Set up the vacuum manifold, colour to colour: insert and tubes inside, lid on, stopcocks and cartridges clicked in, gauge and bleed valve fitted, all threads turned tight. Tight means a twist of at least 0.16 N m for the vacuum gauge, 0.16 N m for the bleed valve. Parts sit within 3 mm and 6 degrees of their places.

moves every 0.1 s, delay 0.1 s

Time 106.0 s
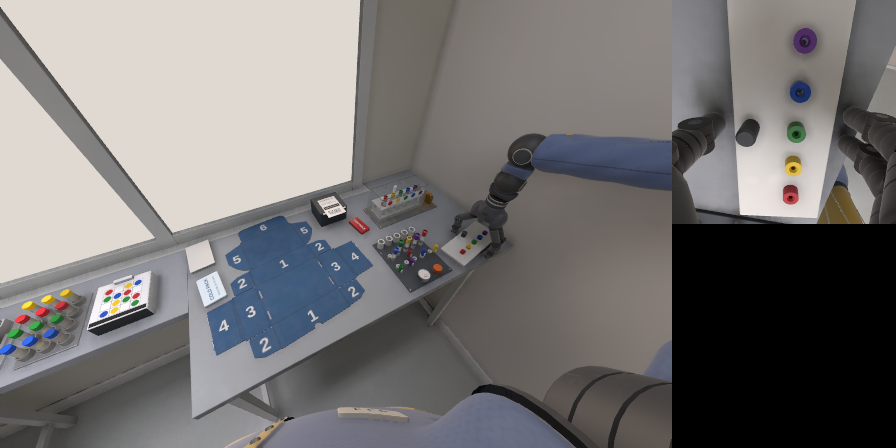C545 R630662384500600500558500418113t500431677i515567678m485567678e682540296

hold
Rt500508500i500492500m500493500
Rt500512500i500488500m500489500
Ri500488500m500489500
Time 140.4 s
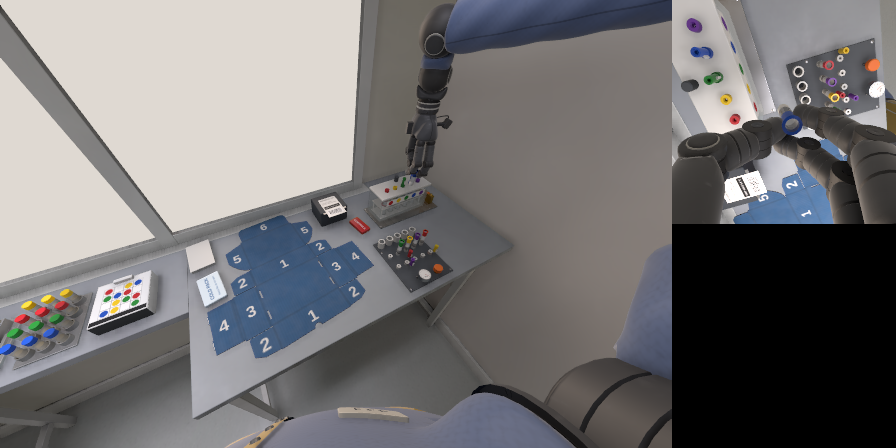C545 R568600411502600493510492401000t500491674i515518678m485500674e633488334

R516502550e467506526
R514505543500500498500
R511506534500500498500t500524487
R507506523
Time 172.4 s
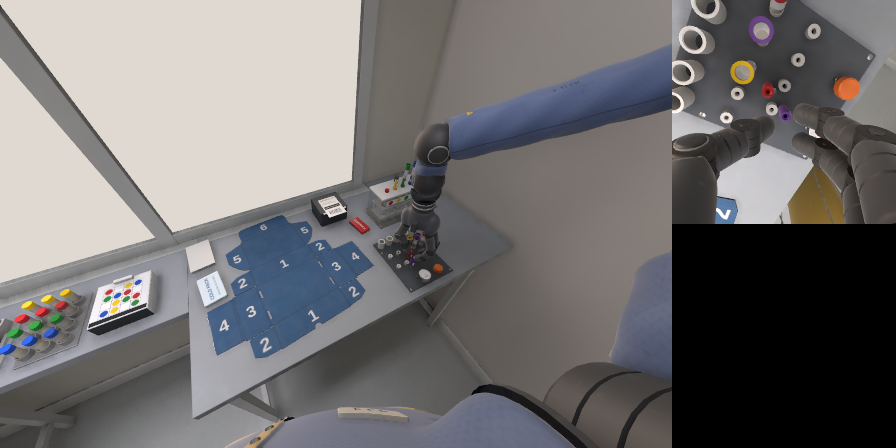C545 R566647360509599492576488437017t500480677i515518678m485519678e647509335

hold
hold
R499503498
R499509498
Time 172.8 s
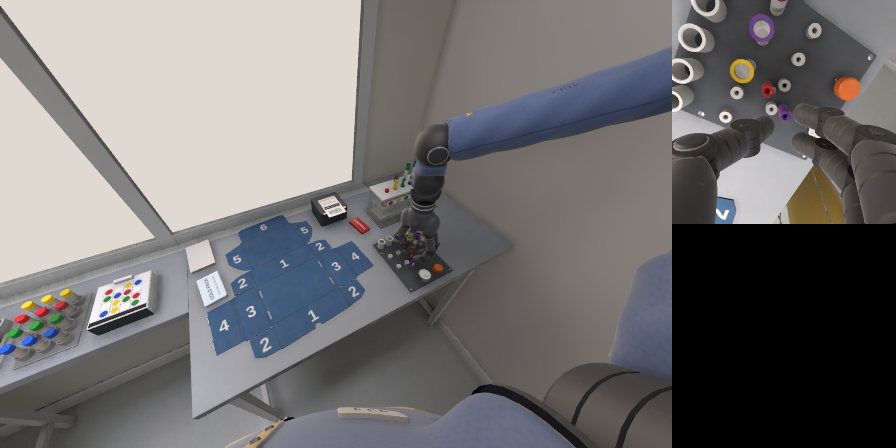C545 R566647360510599492577488437017t500480677i515518678m485519678e647510335

R500515499
R500517499e504520504
R499514499e507523503
R499509499501501500500e507520501
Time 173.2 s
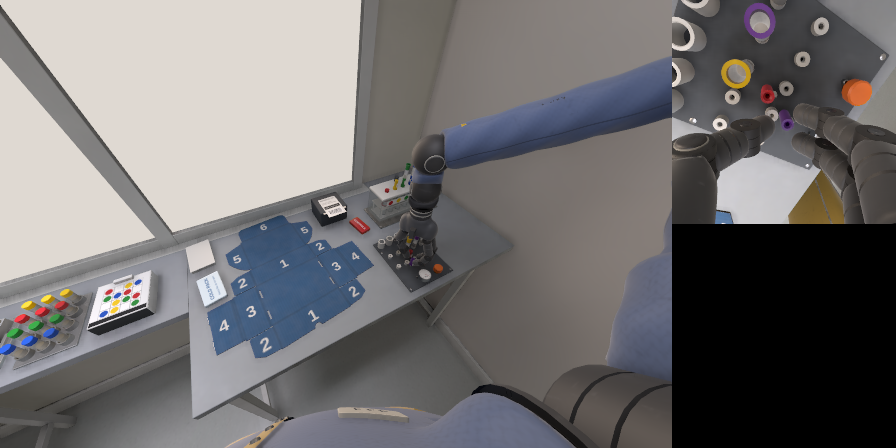C545 R566654360510599492577487438017t500480677i515518678m485519678e647515337

Re506511499
R499500498
hold
hold
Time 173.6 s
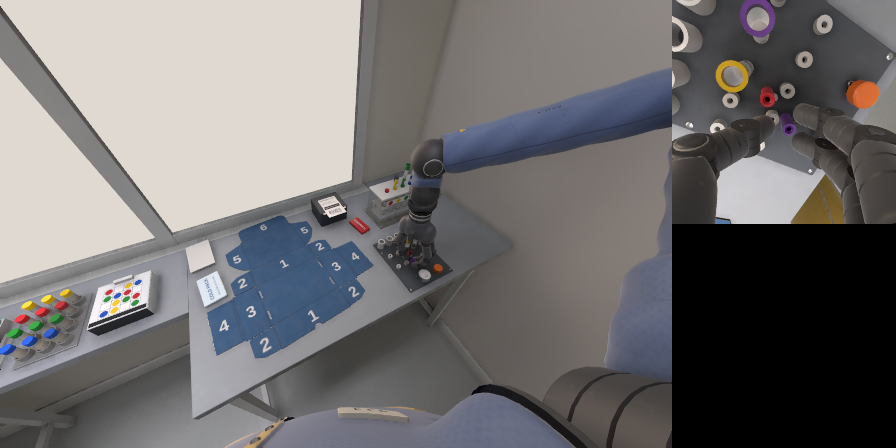C545 R566656360509599493577488437017t500480677i515518678m485519678e648520337

R499499499t500506500i500494500m500496501
hold
Rt500506500i500494500m500495500
Rt500506500i500494500m500494500
Rt500506500i500494500m500494500
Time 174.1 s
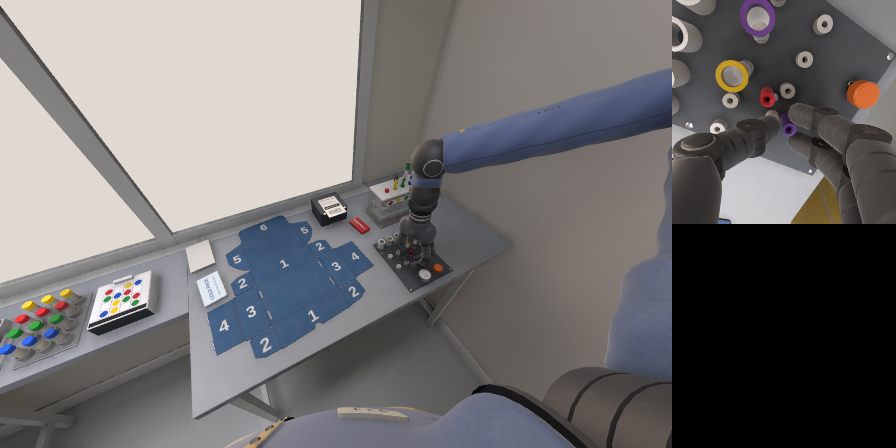C545 R566656360509599493577488437006t500485677i515513679m485515679e648520337

Rt500505500m500494500
Rt500501499i500499499m500498499
hold
R499495499
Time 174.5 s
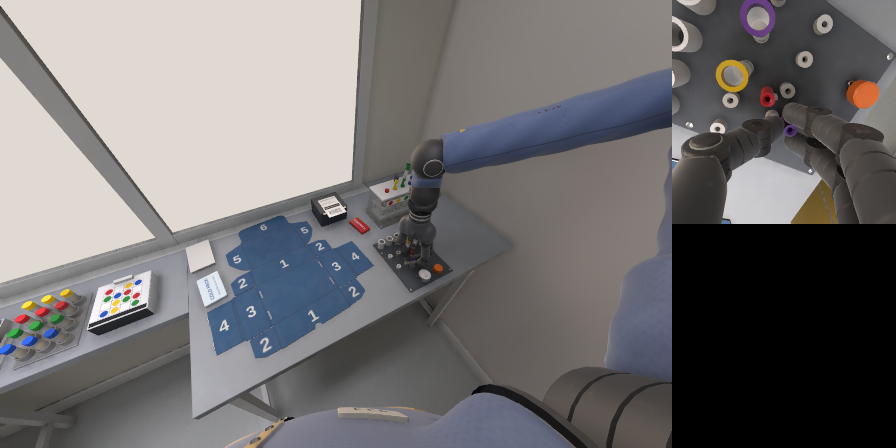C545 R566656360509599493577488437000t500489678i515508679m485512679e648520337

R499488499
R500477503
R502465509
R503456518e505479487
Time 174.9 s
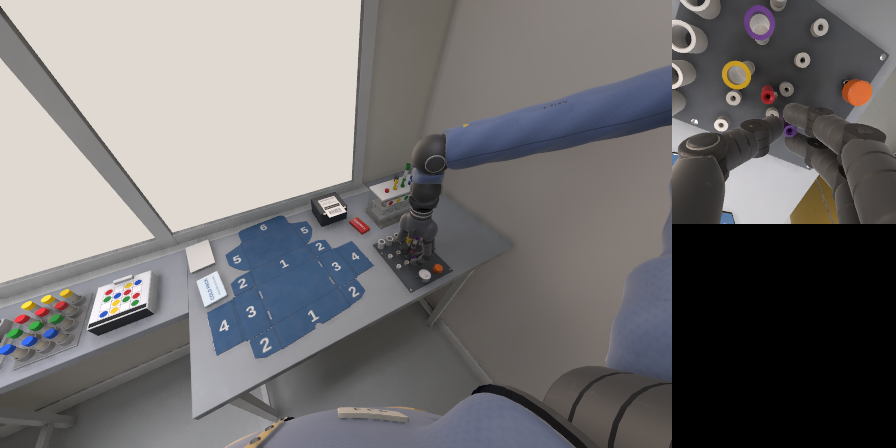C545 R566651361509599493577488437000t500489677i515508678m485512679e649518336

R505452525e503477488
R506453529e501479490
R507453532e499481492
R507455533500500500500e496482494
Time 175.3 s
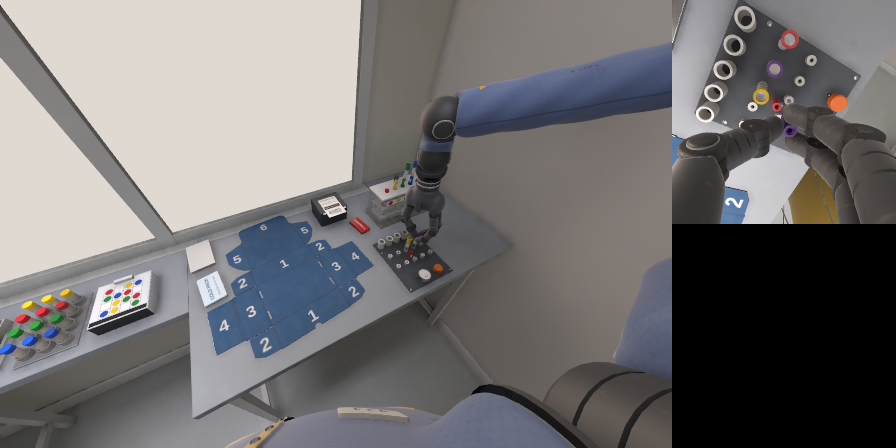C545 R569632371509599493577489437000t500489677i515508678m485512679e650508331

R507456534e494479495
R507457535e487468495
R507458536e484468497
R507458537501499500500e483473499
